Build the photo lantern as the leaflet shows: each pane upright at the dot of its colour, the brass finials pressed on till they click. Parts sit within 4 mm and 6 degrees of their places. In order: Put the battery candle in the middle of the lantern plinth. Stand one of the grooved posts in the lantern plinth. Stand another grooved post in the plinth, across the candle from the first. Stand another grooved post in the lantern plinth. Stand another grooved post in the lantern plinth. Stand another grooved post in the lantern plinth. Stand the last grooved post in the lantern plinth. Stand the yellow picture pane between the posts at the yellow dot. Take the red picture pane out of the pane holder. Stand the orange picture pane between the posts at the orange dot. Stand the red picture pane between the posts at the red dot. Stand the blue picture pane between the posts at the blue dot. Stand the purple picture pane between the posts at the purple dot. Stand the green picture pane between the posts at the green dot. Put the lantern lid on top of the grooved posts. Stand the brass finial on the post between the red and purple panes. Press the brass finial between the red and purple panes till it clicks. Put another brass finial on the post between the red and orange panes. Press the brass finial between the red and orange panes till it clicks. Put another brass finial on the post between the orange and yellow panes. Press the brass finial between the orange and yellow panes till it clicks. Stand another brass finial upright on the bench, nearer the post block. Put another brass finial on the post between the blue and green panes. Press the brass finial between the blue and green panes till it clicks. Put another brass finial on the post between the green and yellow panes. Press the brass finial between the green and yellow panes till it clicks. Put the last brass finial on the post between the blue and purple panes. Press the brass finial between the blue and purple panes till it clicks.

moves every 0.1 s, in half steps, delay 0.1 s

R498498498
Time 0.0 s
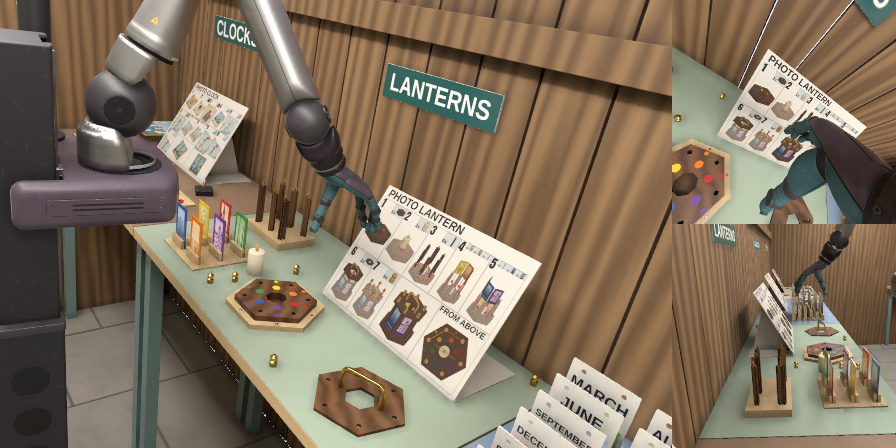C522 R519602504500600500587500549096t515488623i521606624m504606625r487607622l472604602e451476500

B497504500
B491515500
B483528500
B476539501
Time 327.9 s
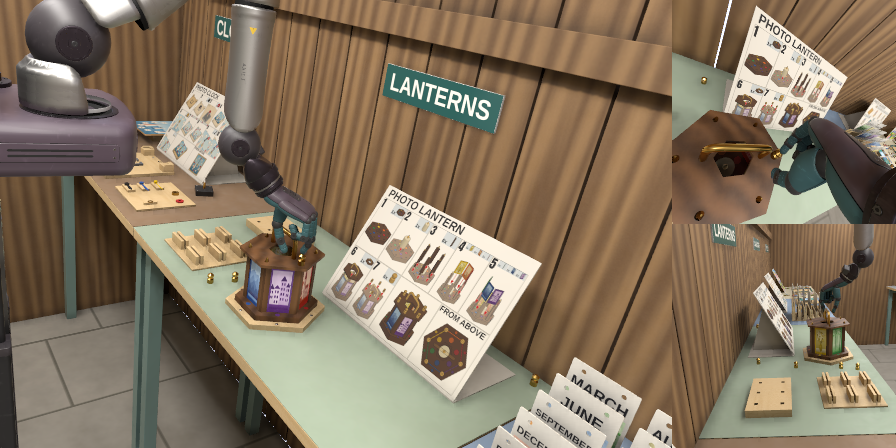C522 R498617504506600500599494509013t515527625i515567625m506544574r490540566l479539560e466480505

R516492499
R522506500i500499500
R524520500
R520526500
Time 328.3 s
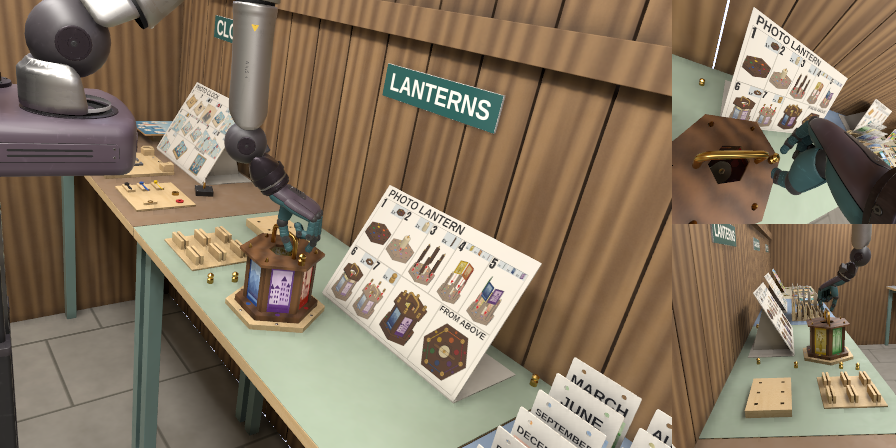C522 R502618504505600500599495509013t515527625i515566625m506544574r490540566l479539560e466480504

R512528499
R504522500
R500514498
hold
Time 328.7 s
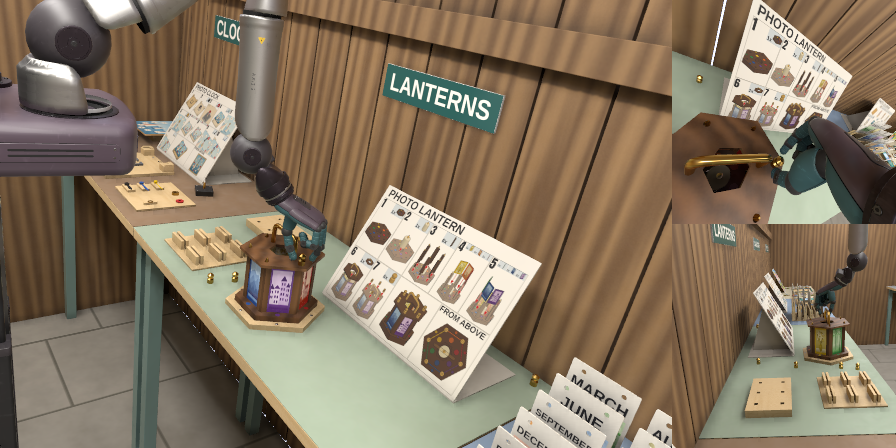C522 R503622504505600500599495509013t515527625i515566625m506544574r490540566l479539560e469484505

hold
hold
R498500498t500506500i500496500
R496502500
Ri500496500
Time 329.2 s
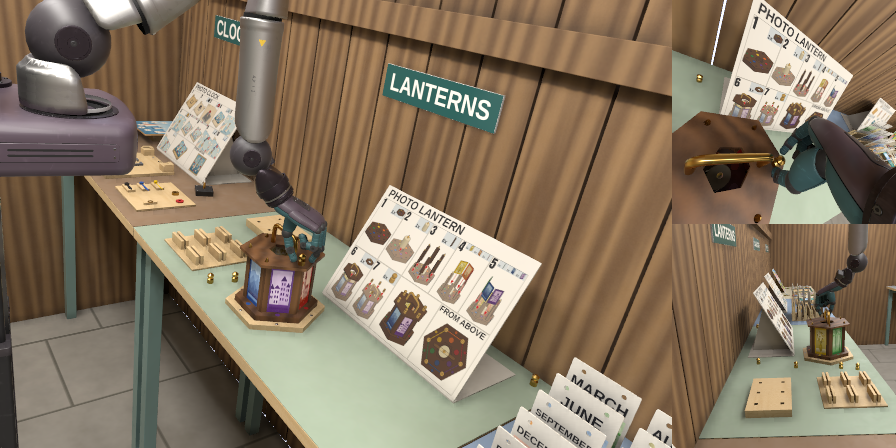C522 R502622504505600500599495509007t515532625i515563625m506544574r490540566l479539560e469485505

Rt500505500i500496500
Rt500505500i500496500
Rt500505500i500496500
Rt500503499
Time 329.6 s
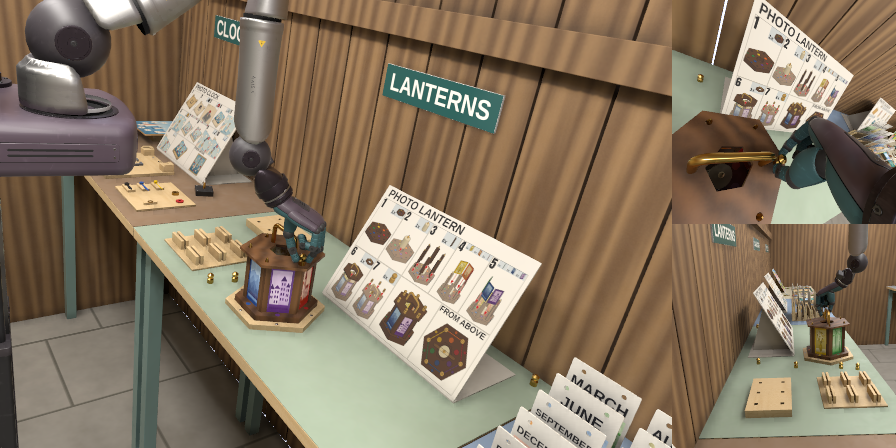C522 R502622505505600500599495509003t515535625i515560626m506544574r490540566l479539560e469485505

Rt501508497i501492497m500500498r500500498l500500498
Rt501513495i502487495m500500497r500500497
Rt502514495i503487495m500500497l501500497
R500496498t501515495i502487495m500500497r500500497
R500494498t502514495m500500497r500500497l501501498
R500492498m500500497l500500498
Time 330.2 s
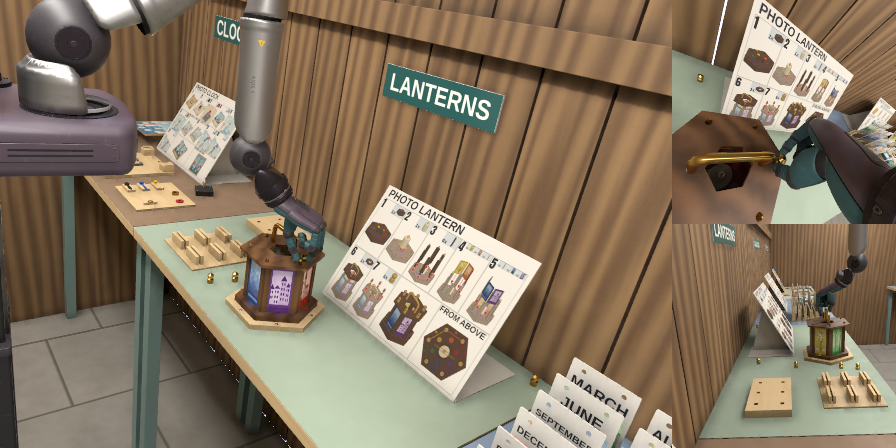C522 R502622505505600500599495509001t515536624i516559625m506544570r490540562l479540556e469485505

R498490498m500500497r500500497l500500498
hold
Rm500500497r500501497l500501498
hold
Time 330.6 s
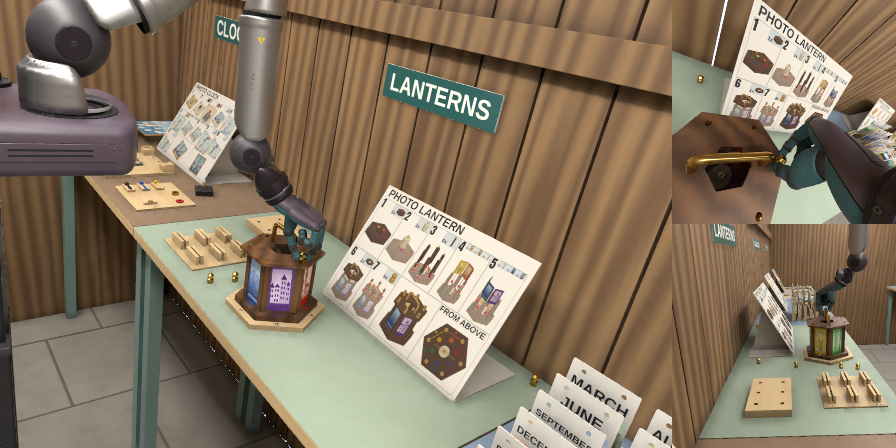C522 R502621505505600500599495509001t515536624i516559625m507544567r490540559l479540554e469484505

hold
R500502496t501507498i501493498
R500506496t500501500i500499500m500500501r500499501l500499501
R500506498t500498500i500502500
R500500498t500496500i500504500
